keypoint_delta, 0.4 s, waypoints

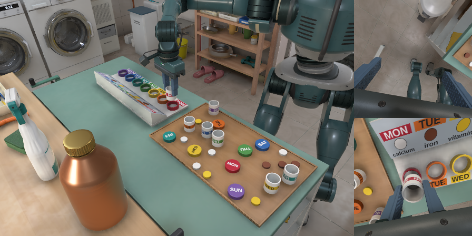R -46 509 808, -1 100 0, -62 -1 79, 35. L 516 361 411, 0 100 0, -89 0 45, 110. Base. Camera 596, -3 62 79, 100 5 0

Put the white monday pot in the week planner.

R504526499498500504504501496 L500500500 B500500500
